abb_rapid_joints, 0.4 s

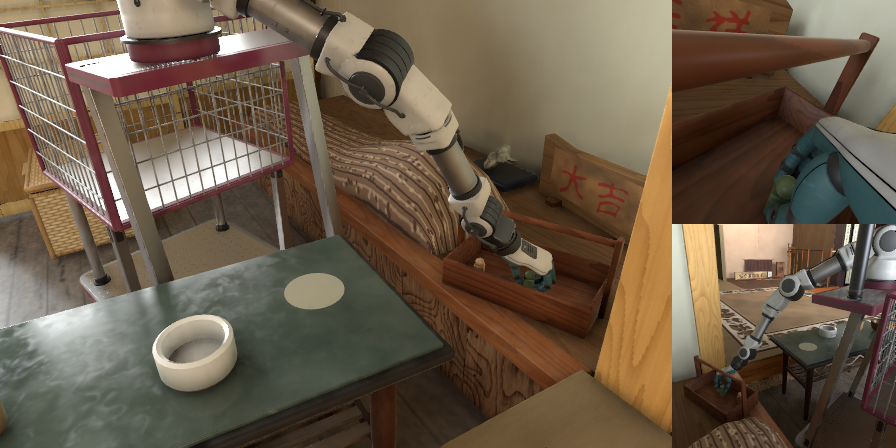R joints -30 115 26 43 3 -15 -14, 767 397 323, -13 26 -96, 89 45 0, 21, tips 15 28 124, 21 63 125, 4 63 125, -12 58 121. Camera 1154 -532 1002, -65 59 -48, 69 72 -6
MoveAbsJ [-29.7,114.8,26.2,42.9,3.2,-14.5,-14.0], vmax, fine, tool0;
g_MoveTo 20.6;
Set_thumb [14.7,27.6,124.5];
Set_index [20.9,63.5,124.9];
Set_middle [3.7,63.1,124.7];
Set_ring [-12.5,57.9,121.1];

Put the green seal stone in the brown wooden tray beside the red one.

MoveAbsJ [-29.7,115.1,26.4,42.5,2.7,-14.1,-14.1], vmax, fine, tool0;
g_MoveTo 32.3;
Set_thumb [14.7,22.6,124.5];
Set_index [20.9,70.4,125.0];
Set_middle [3.7,70.0,124.8];
Set_ring [-12.5,70.1,121.1];
